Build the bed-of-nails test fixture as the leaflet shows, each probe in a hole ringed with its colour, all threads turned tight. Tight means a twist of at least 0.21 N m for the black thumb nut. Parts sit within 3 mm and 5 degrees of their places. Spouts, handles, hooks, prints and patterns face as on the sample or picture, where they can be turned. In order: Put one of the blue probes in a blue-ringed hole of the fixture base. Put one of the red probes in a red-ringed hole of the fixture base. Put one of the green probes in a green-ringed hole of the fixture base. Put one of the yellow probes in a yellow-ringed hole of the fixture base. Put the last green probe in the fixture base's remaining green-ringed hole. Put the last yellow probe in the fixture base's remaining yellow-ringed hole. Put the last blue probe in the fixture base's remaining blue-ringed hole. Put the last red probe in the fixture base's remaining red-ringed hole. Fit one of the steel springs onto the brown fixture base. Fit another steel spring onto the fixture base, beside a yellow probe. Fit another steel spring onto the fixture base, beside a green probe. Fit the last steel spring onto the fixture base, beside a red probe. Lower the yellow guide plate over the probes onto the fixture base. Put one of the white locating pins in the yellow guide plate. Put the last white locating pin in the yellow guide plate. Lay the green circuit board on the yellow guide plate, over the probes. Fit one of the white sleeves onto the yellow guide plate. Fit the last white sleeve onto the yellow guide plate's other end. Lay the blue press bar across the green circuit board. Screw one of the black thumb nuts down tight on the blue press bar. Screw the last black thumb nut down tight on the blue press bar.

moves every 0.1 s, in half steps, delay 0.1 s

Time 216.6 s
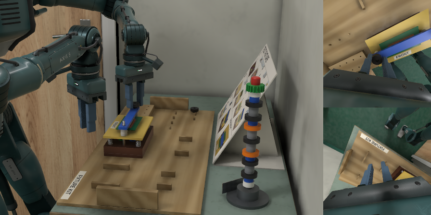C518 R455604520501600500441500581023e419561455 L479615597500600500422500437035e459547668

hold
L500500500
L500500500500500500500
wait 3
L500500500500454500500
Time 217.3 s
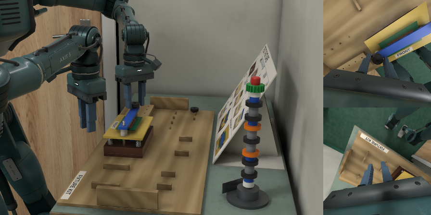C518 R455604520501600500441500581023e419561455 L479615597500600500420500440036e459546668

L500500500500408500500e498506500
L500502500500392500500
L500500498500390500500
L500500500500390500500
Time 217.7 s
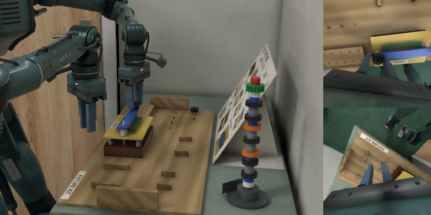C518 R455604520501600500441500581023e419561455 L479615597500600500473500404036e458549668

L500500500500392500500
L500500500500392500500e498508500
L500500500500390500500
L500500500500392500500
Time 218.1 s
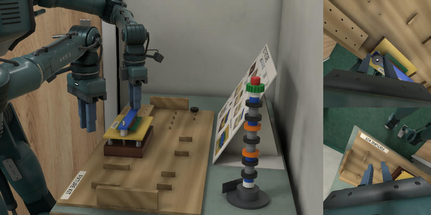C518 R455605520501600500441500581023e419561455 L479615597500600500552500415036e457551669

L500500500500390500500
L500500500500390500500
L500500500500392500500
L500500498500390500500
